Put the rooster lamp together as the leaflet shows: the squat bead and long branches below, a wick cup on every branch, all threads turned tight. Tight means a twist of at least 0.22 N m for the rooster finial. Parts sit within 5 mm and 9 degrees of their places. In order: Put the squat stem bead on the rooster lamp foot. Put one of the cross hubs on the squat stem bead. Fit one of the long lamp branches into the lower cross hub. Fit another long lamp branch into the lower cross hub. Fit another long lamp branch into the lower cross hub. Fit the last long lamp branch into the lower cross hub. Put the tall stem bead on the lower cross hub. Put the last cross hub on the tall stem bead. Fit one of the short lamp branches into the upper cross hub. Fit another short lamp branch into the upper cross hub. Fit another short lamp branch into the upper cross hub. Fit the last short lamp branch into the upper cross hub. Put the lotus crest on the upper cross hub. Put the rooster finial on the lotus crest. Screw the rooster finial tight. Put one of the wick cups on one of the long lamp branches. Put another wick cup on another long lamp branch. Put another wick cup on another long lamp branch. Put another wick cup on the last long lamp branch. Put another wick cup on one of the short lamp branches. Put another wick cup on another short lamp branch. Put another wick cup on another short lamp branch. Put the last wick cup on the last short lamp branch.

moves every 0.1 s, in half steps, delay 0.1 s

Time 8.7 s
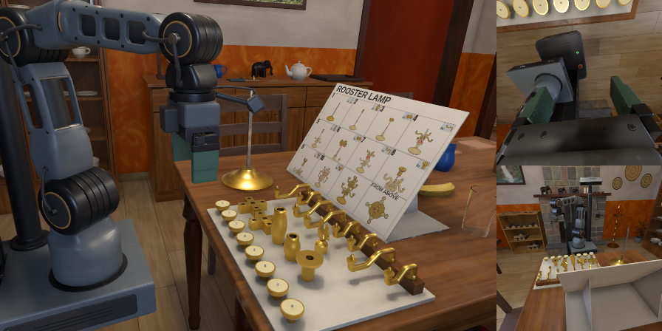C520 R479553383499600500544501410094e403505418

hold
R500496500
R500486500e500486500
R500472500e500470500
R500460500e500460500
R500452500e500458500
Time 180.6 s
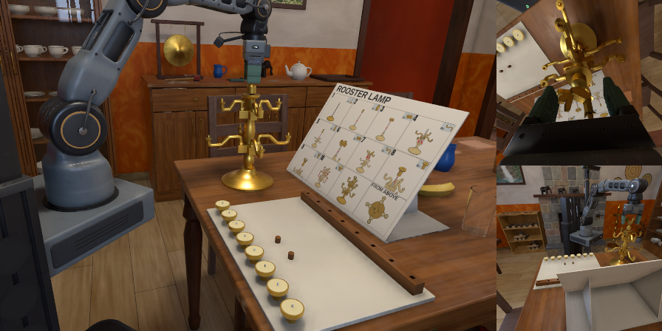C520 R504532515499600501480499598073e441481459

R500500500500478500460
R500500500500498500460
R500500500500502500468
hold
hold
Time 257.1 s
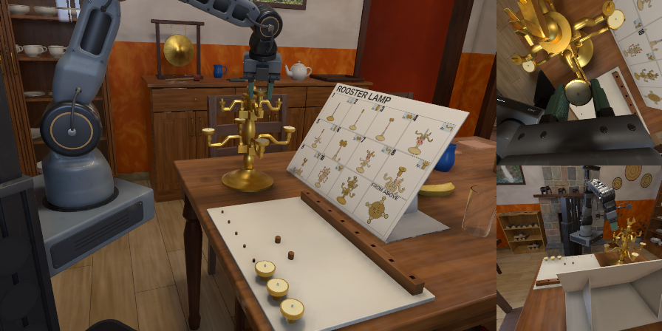C520 R510539493500594534600500499038e434474443

R500506500
R500508500
R500508500
R500510500
R500510500
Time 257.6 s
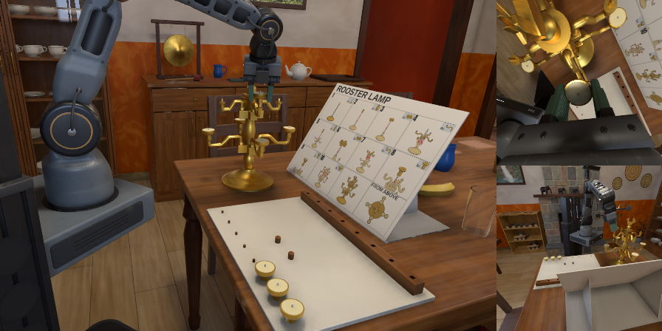C520 R510541493499594534600501499038e435474443

R500510500
R500512500
R500512500
R500508500
R500504500
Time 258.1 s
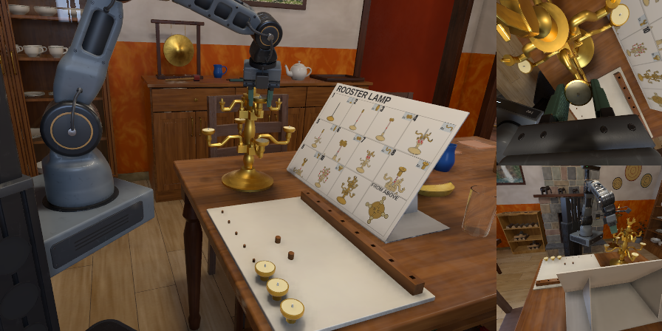C520 R510544493499594534600501499038e436475443

hold
hold
R500502500500500500514
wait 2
R500500500
hold
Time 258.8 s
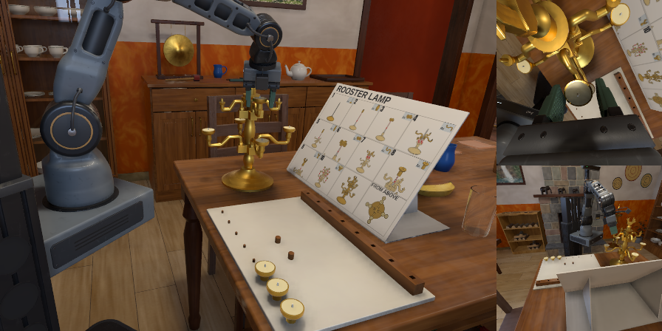C520 R510545493499594534600501499052e436475444

hold
R500492498
R501480492
R500476478
R500484460
R500502438498498500503
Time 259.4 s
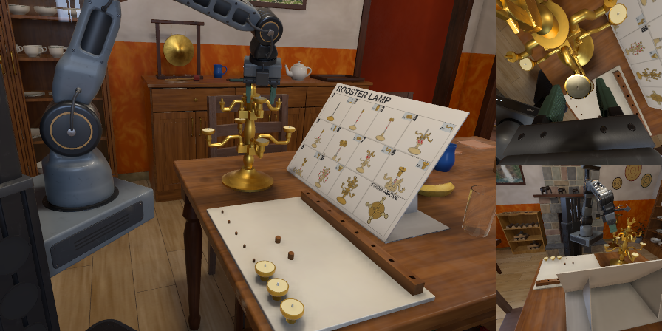C520 R510541491499594534600501499052e434474442

R502524418
R503538408500498500500
R503544408500496500500
R503546410498496500503
R501548410
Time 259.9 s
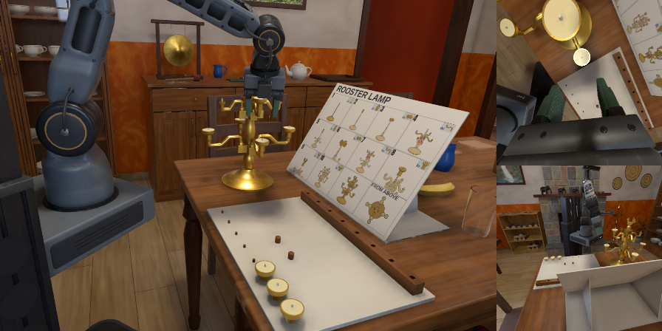C520 R510549466499594534600501501055e433473435

R501550408498498500500
R503550410
R503550410498498500500
R503552410498496500500
R503552410
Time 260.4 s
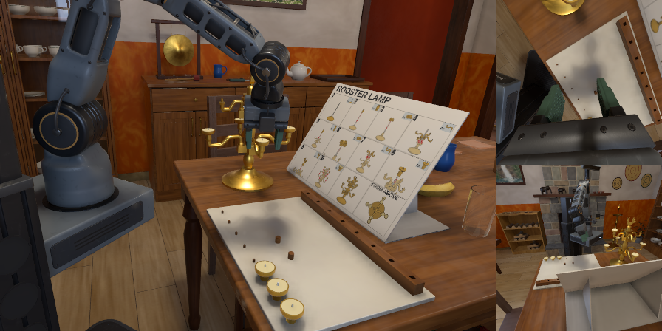C520 R510561444498594533600501503055e437474431

R502552412498498500500
R500552412498498500500
R502554412498498500500
R502554412498496500500
R502554414
